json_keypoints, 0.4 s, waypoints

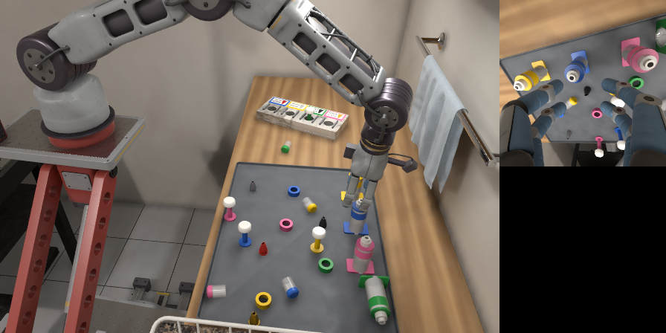R 138 -693 141, 16 8 -98, -98 15 -15, 51, tips 18 -33 146, 18 33 146, -18 33 147, -18 -33 147. Base. Camera -582 -596 739, 78 17 -60, 20 -98 -1
{"arm": {"points": [118.4, -701.7, 259.4, 172.2, -697.8, 146.5, 102.9, -687.5, 136.1], "thumb": [18.4, -33.5, 146.3], "index": [18.4, 33.4, 146.4], "middle": [-18.4, 33.3, 146.8], "ring": [-18.4, -32.9, 147.0]}, "base": [0.0, 0.0, 0.000]}

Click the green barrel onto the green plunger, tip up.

{"arm": {"points": [22.8, -714.9, 251.9, 70.1, -740.1, 138.8, 21.3, -689.6, 129.4], "thumb": [18.4, -33.2, 146.3], "index": [18.4, 33.9, 146.3], "middle": [-18.4, 33.4, 146.8], "ring": [-18.4, -33.0, 146.9]}, "base": [-0.2, 0.0, 0.000]}
